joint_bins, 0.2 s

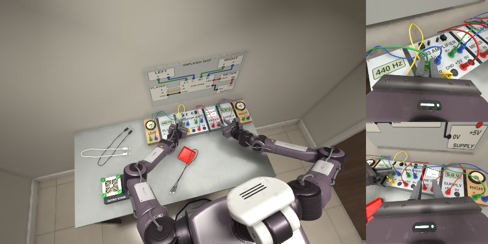R joints 40 61 -81 104 8 -29 -109, 573 -208 968, 81 22 -55, 26 -97 0, 27. L joints 58 19 -108 57 5 -12 -96, 668 15 873, 69 -44 -58, -54 -84 -1, 11. Torso joints 873. Base. Camera 96 163 2067, 44 -12 -89, -25 -97 0

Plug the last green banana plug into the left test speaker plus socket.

128 128 128 128 128 128 128 61 129 130 128 132 127 126 128 0 128 128 128 128
